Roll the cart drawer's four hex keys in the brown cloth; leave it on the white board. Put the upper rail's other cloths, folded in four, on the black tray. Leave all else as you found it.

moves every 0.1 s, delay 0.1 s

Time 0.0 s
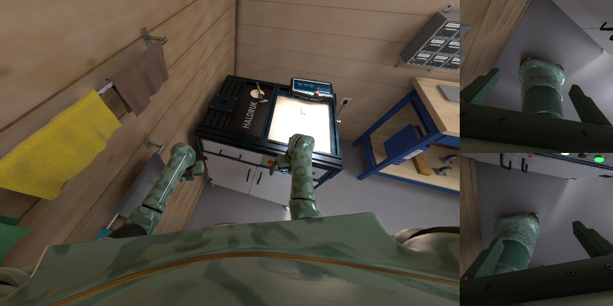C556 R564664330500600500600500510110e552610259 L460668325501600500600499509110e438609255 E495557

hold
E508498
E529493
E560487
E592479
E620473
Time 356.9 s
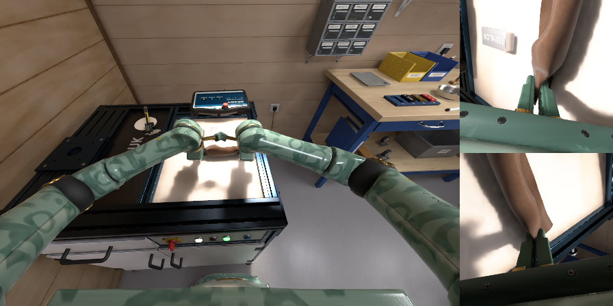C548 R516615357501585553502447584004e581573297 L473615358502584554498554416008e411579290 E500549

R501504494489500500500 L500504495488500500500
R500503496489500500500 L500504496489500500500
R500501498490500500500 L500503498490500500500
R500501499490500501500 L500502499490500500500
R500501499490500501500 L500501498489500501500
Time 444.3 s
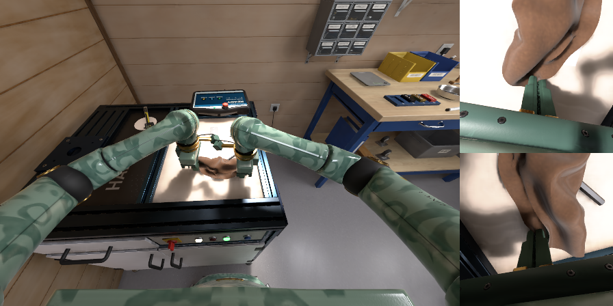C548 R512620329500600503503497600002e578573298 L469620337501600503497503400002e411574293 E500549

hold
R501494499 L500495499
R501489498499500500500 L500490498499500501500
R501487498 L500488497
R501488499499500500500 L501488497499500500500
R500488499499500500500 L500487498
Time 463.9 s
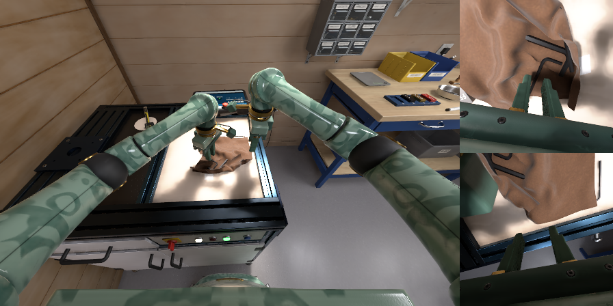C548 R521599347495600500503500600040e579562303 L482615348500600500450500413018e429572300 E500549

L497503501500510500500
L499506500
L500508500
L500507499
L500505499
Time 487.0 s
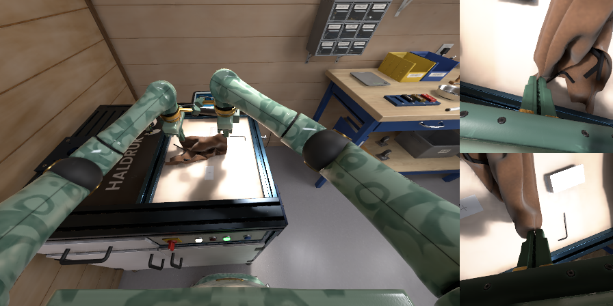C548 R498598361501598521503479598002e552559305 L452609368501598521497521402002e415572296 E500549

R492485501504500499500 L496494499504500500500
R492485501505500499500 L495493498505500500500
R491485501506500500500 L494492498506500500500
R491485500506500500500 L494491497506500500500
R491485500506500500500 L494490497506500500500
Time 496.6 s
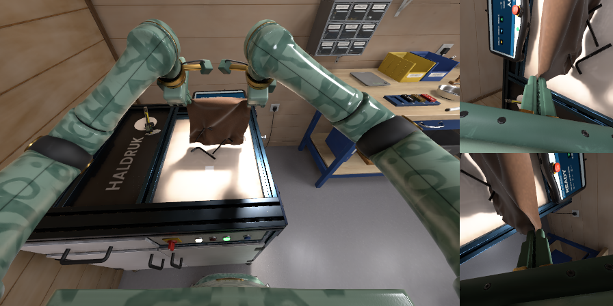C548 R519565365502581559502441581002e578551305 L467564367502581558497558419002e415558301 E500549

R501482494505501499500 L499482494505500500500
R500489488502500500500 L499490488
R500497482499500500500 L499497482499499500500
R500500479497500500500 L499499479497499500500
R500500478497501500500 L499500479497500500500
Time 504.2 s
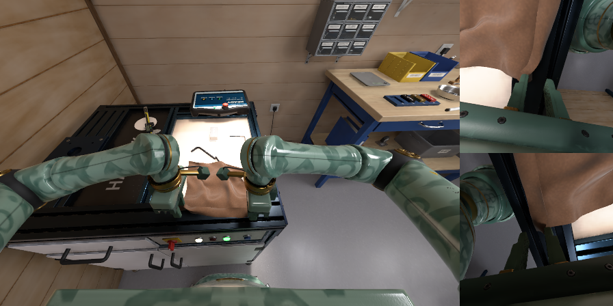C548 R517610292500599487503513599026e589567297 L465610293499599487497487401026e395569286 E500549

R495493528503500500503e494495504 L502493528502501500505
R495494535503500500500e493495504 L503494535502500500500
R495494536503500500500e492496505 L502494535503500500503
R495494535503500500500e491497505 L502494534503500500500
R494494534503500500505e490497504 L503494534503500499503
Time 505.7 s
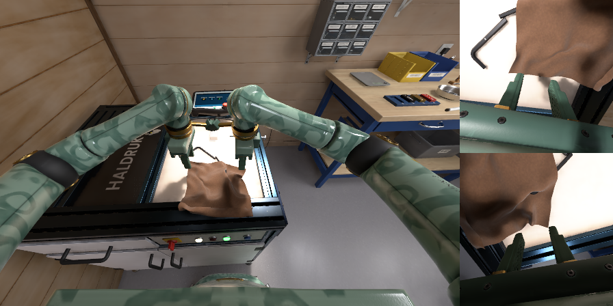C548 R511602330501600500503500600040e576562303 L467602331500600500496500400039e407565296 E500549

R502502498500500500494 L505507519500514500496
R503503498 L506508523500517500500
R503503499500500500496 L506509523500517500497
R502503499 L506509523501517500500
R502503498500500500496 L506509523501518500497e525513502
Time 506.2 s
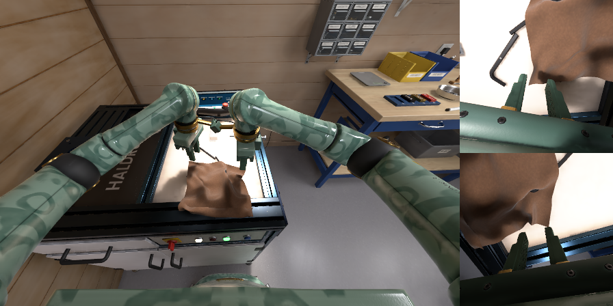C548 R512603329501600500503500600028e577563302 L470606342500600499470499405030e415569298 E500549

R503503498 L506509523501518500500e527512502
R503503499500500500496 L506509523501517500497
R502503498 L506509523501517500500
R502503498500500500497 L506509521501517500500
R501502498 L504509513501511500500
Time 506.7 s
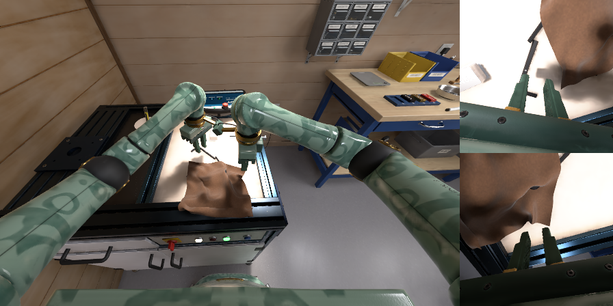C548 R514605329501600500504500600017e579564302 L474611355500600499440499420024e429574299 E500549

R501501498500500500496 L502509505
R501501498 L500509502
R501501499500500500497 L500508501
R501502499 L501508501
R501502499 L501508501
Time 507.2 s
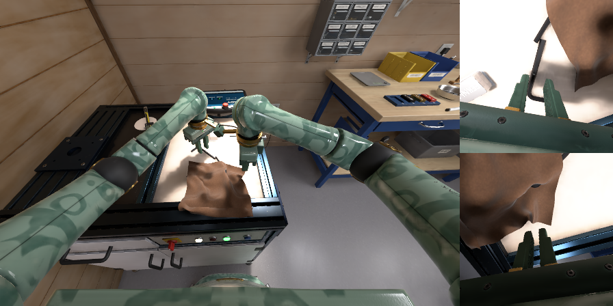C548 R514606328501600500503500600010e580565301 L475616358500600500435500424024e434575299 E500549

L500507500
L499505499
L499504499
L500503500
hold
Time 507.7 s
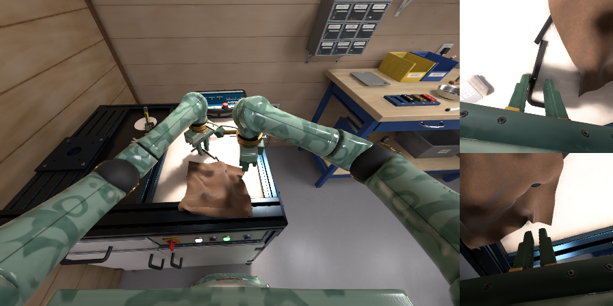C548 R514607328501600500504500600010e580566301 L475620358500600500435500424024e435576298 E500549

hold
hold
L500500499500500500476
hold
hold
hold
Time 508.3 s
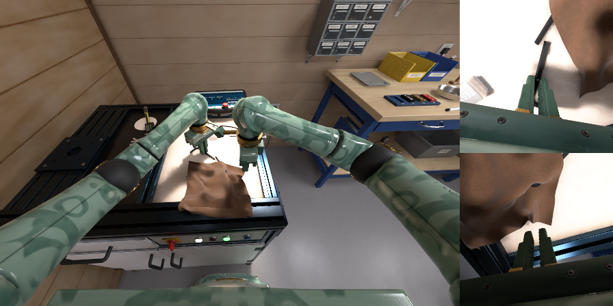C548 R514607328501600500504500600010e580566301 L475620358500600500435500424008e435576298 E500549

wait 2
L498497500
L497493501500501500500
L496491502500502500500
L496491501500502500500
L496492501500502500500
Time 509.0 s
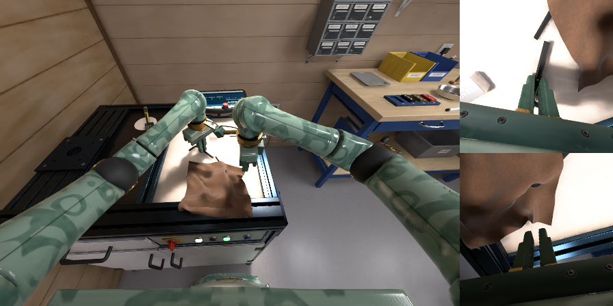C548 R514607328501600500504500600010e580566301 L473617359500600500434500425008e434575299 E500549

L497492501500502500500
hold
hold
L500499499
hold
R500500499500501500503 L498499500500501500500
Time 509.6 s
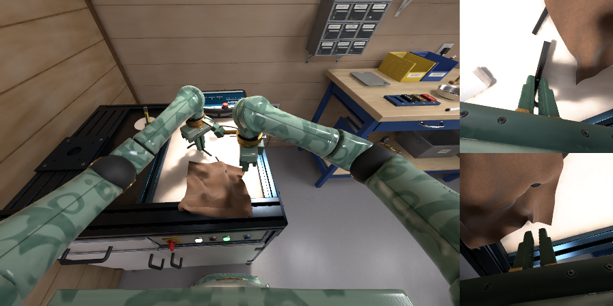C548 R514607328501600500504500600010e580566301 L472615359500600500432500426008e433574299 E500549

R497502496500506500500 L490500503500506500500
R495504493500511500494 L481500507500511500500
R493505492500514500500 L477500508500512500500
R493505492500514500500 L476499508500512500500
R494505492501514501500e497504499 L477499508501513500500
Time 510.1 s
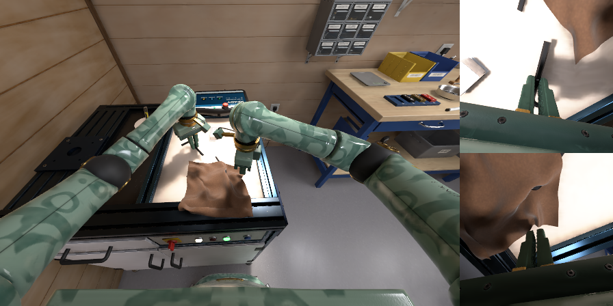C548 R512609325501600500521500598004e579566301 L464615362500600500421500438008e430573300 E500549

R494505491500514501495e497504499 L477500508501513500500
R493505491500514500500e497502500 L477500507500513501500
R494505492500513500500 L478500507500512501500
R496505494500511500500 L487502504500507500500
R498505495500510500500 L496503501
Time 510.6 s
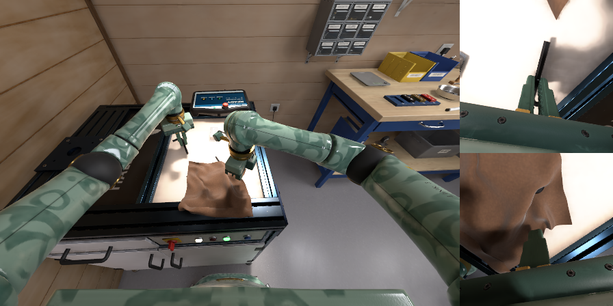C548 R509612321500600500545499589000e578567301 L452616367500600500409500458007e426571300 E500549

R499505496500509500500 L500503500
R498505496500508500500 L501504499
R498505496500508500500 L501504499
R498505496500508500500 L500504500
R499505497500508500500 L500504500
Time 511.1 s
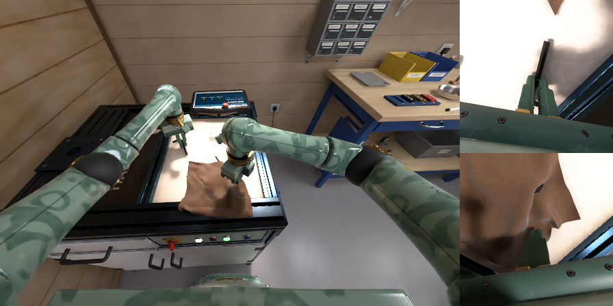C548 R508615319501600500560499580000e577567301 L452618367500600500409500459007e426572299 E500549

R499505497500508501500 L500504499
R499503498500505501500
hold
hold
L500501499500500500512
hold
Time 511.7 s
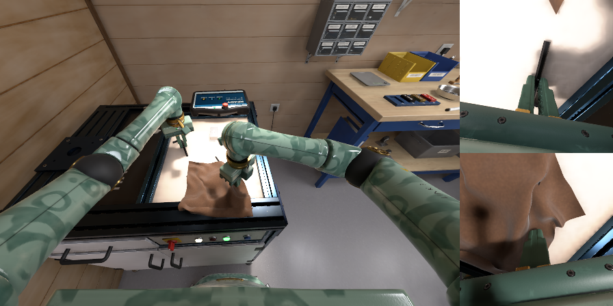C548 R507617318500600500567500574000e577568300 L452619367499600500409500459007e426572299 E500549

hold
R500499499
L501496499
L502491499
L502488499500500499503
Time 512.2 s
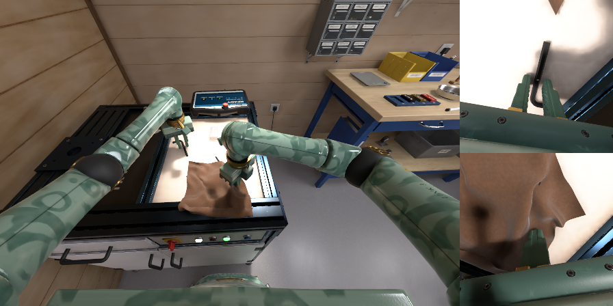C548 R507617318500600500567500574000e577568300 L452619367499600500409499459019e426572299 E500549

L502488499
L509490495
L521494489500498500500
L530498485500497500500
L533499484500497500500
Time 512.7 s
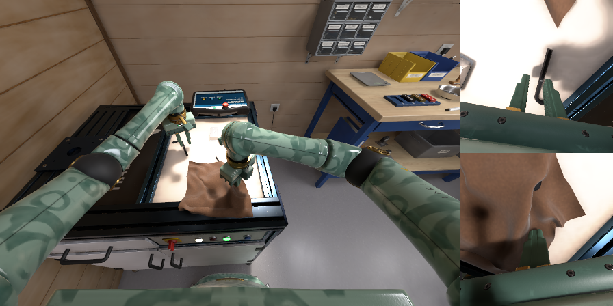C548 R507617318500600500567500574000e577568300 L457614364500600500409500458022e426572299 E500549

L532498484500497500500e513507499
L532498484499497500500
L532499484499497500500
L532499484500497500500
L531498484500497500500
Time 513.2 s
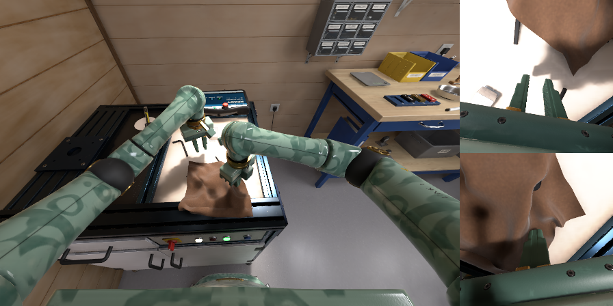C548 R507617318500600500567500574000e577568300 L475613356500600500412500452022e433575299 E500549

L532498484500497500500
L524499488500497500500
L511499494
hold
hold
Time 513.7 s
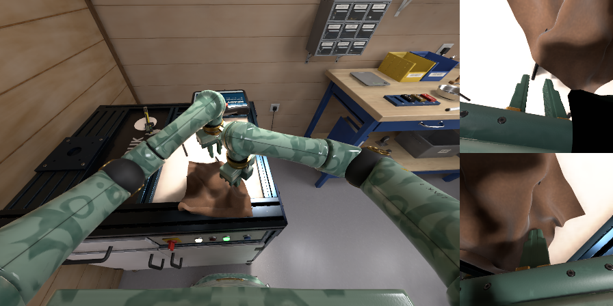C548 R507617318500600500567500574000e577568300 L488613349499600500415500448022e438576299 E500549

L500500500
R500501500 L500502500500500500497
R500503500 L500507500500501500500
R500505499 L500510500
R500506499 L500511501500501500500
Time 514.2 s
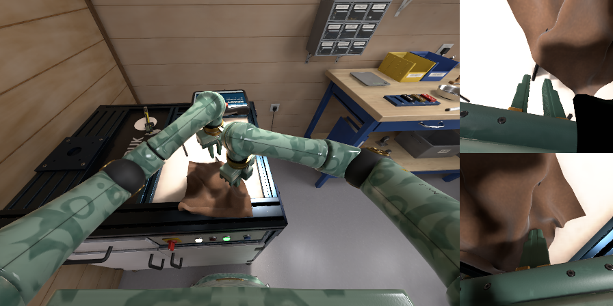C548 R507618318500600500567500574000e577569300 L488615349500600500414500448019e438576299 E500549

R500505500 L500509501500501500500
R500504499 L500506500
R500503499 L500504499
R500503500 L500504499
R500502500
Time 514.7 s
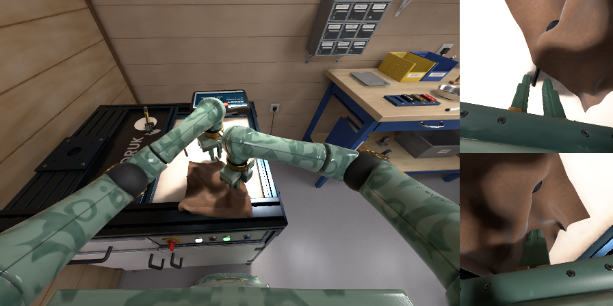C548 R507620318500600500567500574000e577571299 L488619349500600500414500449019e439578297 E500549

hold
L500500500
hold
hold
L500499500500500500492
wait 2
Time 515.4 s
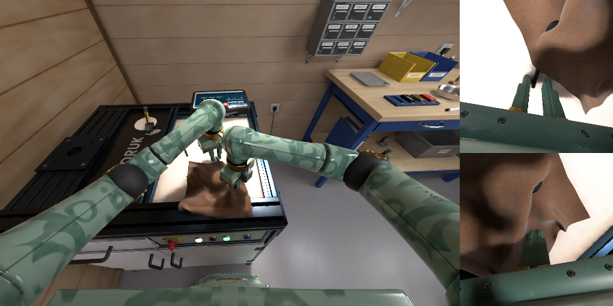C548 R507620319500600500567500574000e577571300 L488620350499600500414500449011e439579297 E500549

L500500500
L500500500500500500496
hold
L500500500500500500495
hold
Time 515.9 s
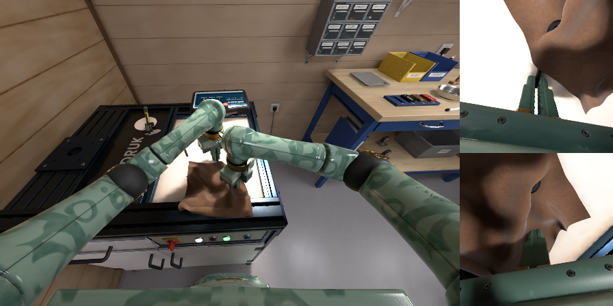C548 R507620319500600500567500574000e577571300 L488620350499600500414499449006e439579297 E500549

hold
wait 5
L498500503
L496500506
L496500507
L496499507
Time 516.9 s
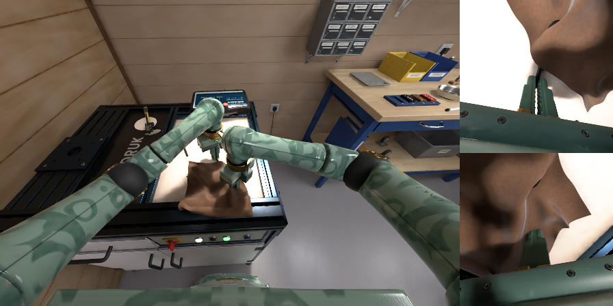C548 R507620319500600500567500574000e577571300 L487620351500600500414499449005e440578298 E500549

L495499507
L495499507
L496499507
L496499507
L495499507
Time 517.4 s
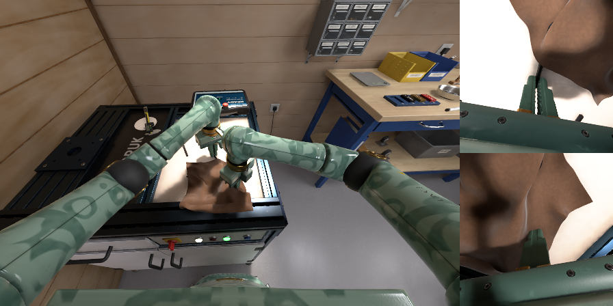C548 R507620319500600501567499574000e577571299 L485620355500600500414500449005e440576299 E500549

L495499507
L496499505
hold
hold
R501502498499500499500
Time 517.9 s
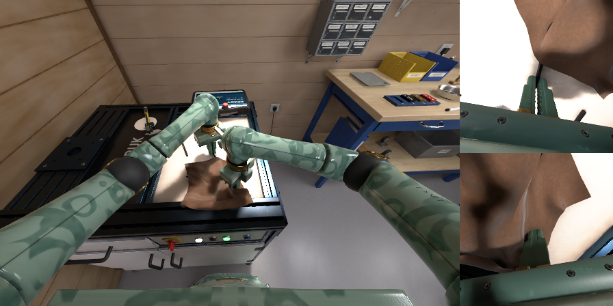C548 R507620319500600501567499574000e577571299 L483620357500600500414500449005e441575299 E500549

hold
hold
hold
hold
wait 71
R501496500500500500510
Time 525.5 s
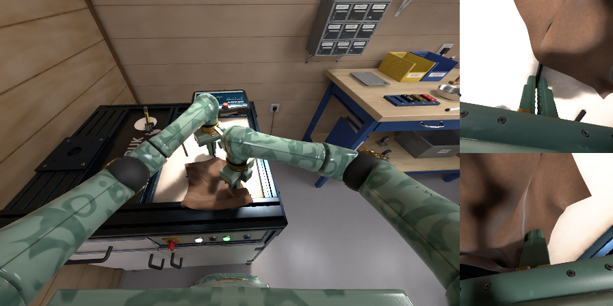C548 R507620319500600501567499574000e577570300 L483620357500600500414500449005e441575299 E500549

R501489501500500500508e500496502
R500485501
R500486502499500500507
R502490510500499500500
R503495518500498500506
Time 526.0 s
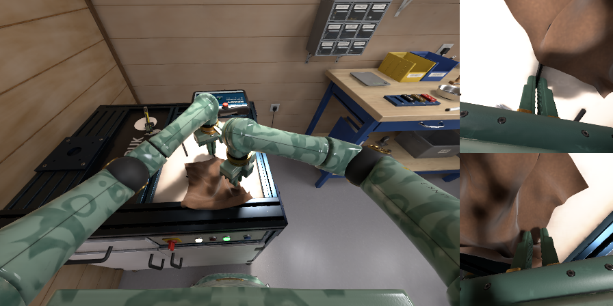C548 R507615319500600500567500574014e577567301 L483620357499600500414500449005e441575299 E500549

R502498521500497500500
R502498521500497500507
R502498521500497500500
R503498521501497500507
R503498521501497500500
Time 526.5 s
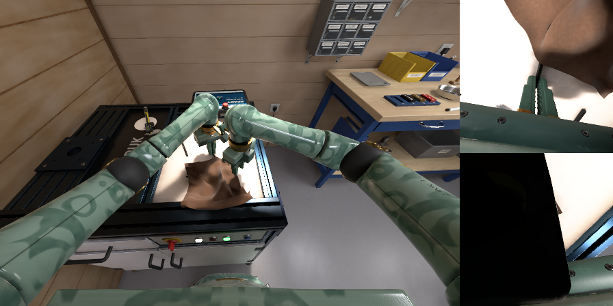C548 R509614332500600499562500578034e575566302 L483620357499600500414499449005e441575299 E500549

R502498519501498500500
R501499511
hold
R500499500
hold
R500501500
